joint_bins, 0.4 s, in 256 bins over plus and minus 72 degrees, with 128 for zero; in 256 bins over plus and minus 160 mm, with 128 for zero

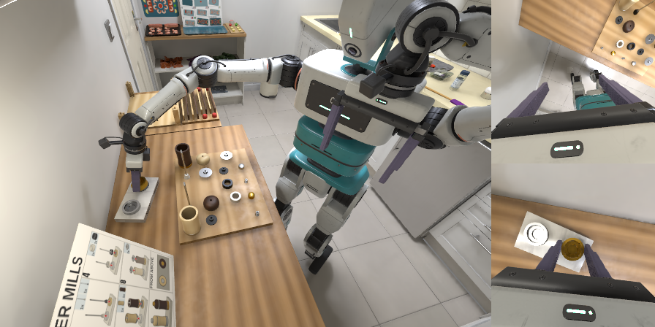R joints 94 40 -117 49 -80 63 40, 642 -454 49, 21 -13 -97, -51 -86 1, 57. L joints 145 34 -106 102 137 -98 65, 346 139 382, 0 0 -100, 0 -100 0, 128. Torso joints 393. Base. Camera 774 202 719, -53 -46 -71, -69 73 4

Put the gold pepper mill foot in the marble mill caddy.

133 136 121 151 112 114 149 90 128 128 128 128 128 128 128 255 128 128 128 128
